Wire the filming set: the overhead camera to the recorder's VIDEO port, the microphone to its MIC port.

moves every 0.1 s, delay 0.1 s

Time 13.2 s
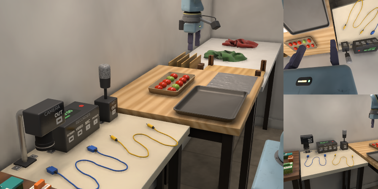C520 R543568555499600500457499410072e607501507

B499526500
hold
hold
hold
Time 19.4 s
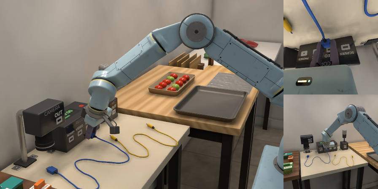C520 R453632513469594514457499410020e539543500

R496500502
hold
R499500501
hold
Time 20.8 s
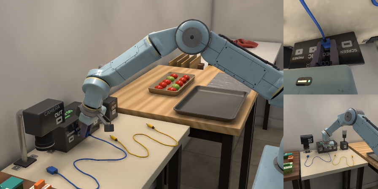C520 R449633515469594513457498410020e537547502

R492501504
R491501505
R493501504
R492501504
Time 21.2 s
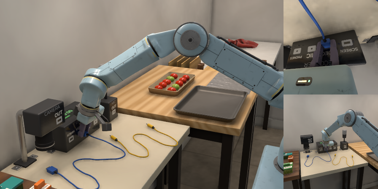C520 R448633516470594513457499410020e535549502

R492501504501500501500
hold
hold
R496501502
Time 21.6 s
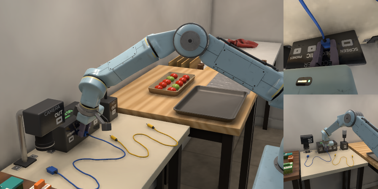C520 R448633516471595513456499410020e535549502

R499501500
R501501500
R502501499
R503500499
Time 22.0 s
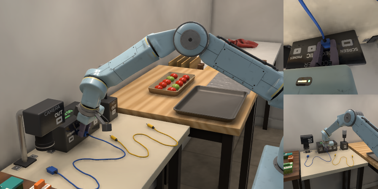C520 R448633516469594514456499410020e536548502

hold
hold
R501500499500500499514
R500500499
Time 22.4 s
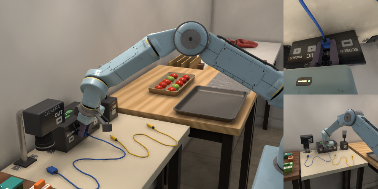C520 R448633516469594514457499410020e536548502

hold
hold
hold
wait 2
R500494499
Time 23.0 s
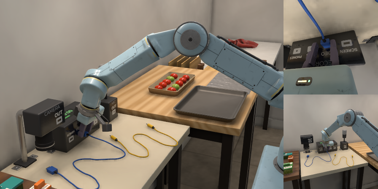C520 R448633516469594514457499410034e536548501

R501487497500501500500e505493502
R503481487500502500500e507487494
R506481476500504500496
R506490462500506500500
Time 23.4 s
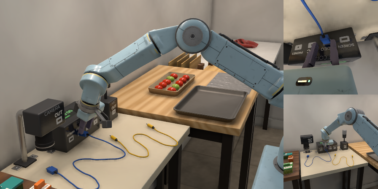C520 R449627512470594514455499411034e538543498

R505500455500508500495
R503506453500509500500
R500506452500509500496
R497506452500509500500
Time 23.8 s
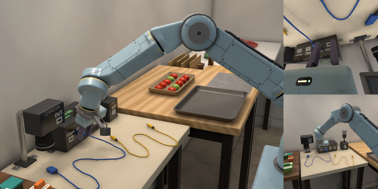C520 R451627492471594518444499417025e537541483

R494507452500509500497
R492507453500509500500
R489507456501509500500
R487508465501508500500
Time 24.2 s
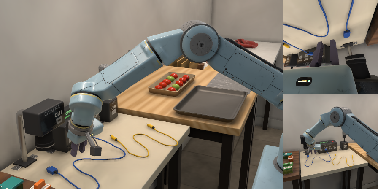C520 R449629474474594521435499424020e535545471

R487510476500506500500
R489511489
R492509497500501500500
R496506501
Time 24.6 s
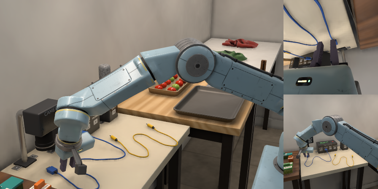C520 R443634463476594524428500431020e530556462

R498503501
hold
hold
hold
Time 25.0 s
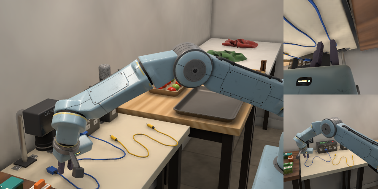C520 R442635463476594524428500431020e529557462

R499505502500501500500
R497509505
R495513507499501500500
R495513507
R496511505
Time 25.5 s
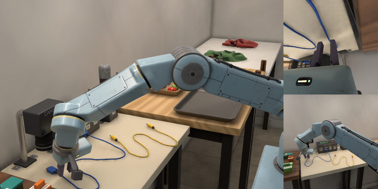C520 R441639465477594524427499432020e527561464

R497506503
hold
hold
R500501500500501500480
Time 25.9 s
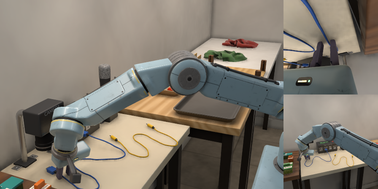C520 R440641466477594524427499432020e527563464

hold
hold
R499501499500499501500
hold
